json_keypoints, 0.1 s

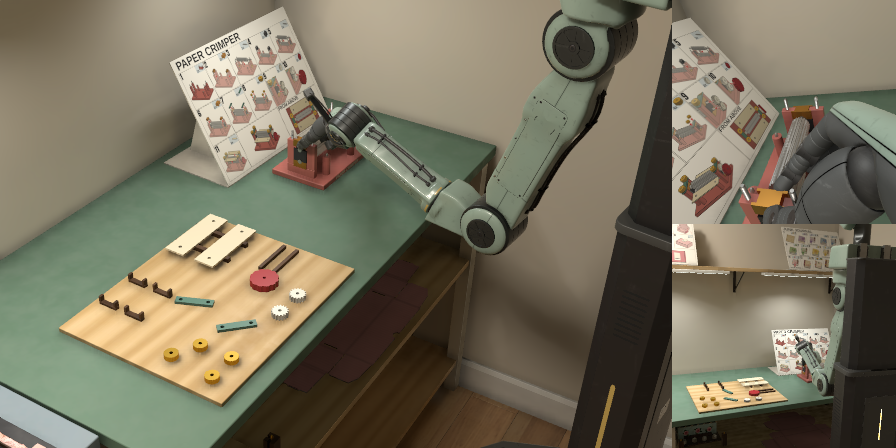R 718 -96 105, 73 8 -68, 9 -100 -2, 4, tips 19 40 148, 21 72 150, 8 54 76, -13 51 68. Base. Camera -440 1326 1099, 50 -67 -55, -79 -62 3
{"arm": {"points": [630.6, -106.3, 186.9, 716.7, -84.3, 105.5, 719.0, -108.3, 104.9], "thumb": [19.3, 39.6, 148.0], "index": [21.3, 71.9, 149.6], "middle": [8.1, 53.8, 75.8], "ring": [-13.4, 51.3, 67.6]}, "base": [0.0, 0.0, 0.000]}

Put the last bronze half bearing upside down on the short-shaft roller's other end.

{"arm": {"points": [630.0, -106.2, 186.7, 717.1, -86.4, 105.9, 719.0, -106.3, 105.5], "thumb": [19.8, 41.6, 147.6], "index": [21.9, 69.9, 149.1], "middle": [8.1, 53.8, 76.4], "ring": [-13.3, 50.6, 68.2]}}
